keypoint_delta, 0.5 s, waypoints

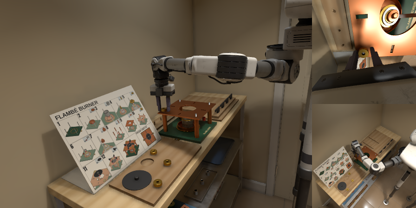R 7 345 970, 0 100 0, 92 0 -40, 36. Base. Camera 482, -3 31 95, 100 10 0

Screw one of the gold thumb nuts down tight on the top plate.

R500499500531500477468500523
